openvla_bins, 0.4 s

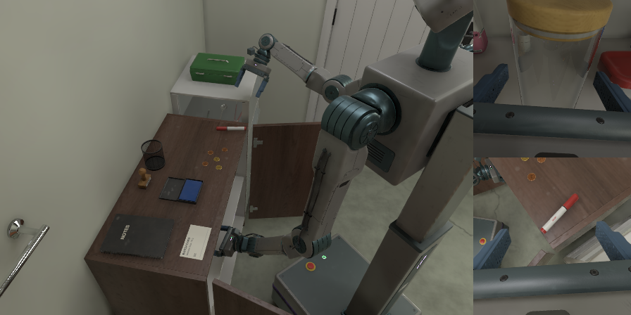R 47 -295 1485, -42 88 20, -74 -47 48, 110. L -113 342 1444, -91 -6 41, 35 -64 68, 110. Camera 1788, 1 -73 -69

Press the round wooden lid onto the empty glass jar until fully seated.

128 128 128 128 128 128 255 190 138 107 128 128 128 255
